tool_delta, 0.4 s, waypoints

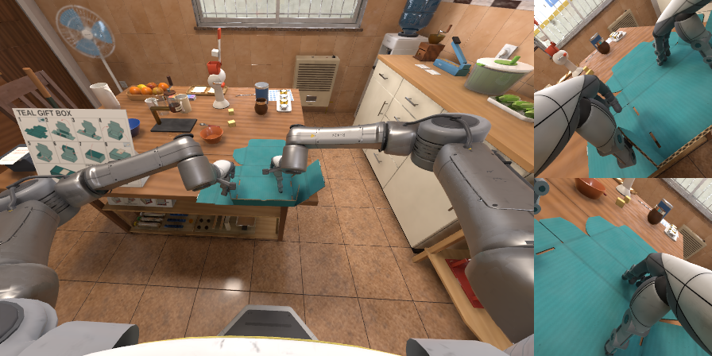R 38 556 507, -5 100 2, -17 -3 99, 104, tips 9 -11 133, 25 111 135, 6 112 135, -11 113 132. L -140 520 448, 2 99 13, -16 13 -98, 29, tips 14 -19 122, 17 -81 123, 6 -47 80, -11 -43 72. Base. Head 2 47. Camera 573, 0 74 68, 100 0 0

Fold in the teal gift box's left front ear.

R499498509504501499500t500501501i500501500m502503501r500500500 L547490492500500500498t500499500i500500500m500500500r500500501 B500500500
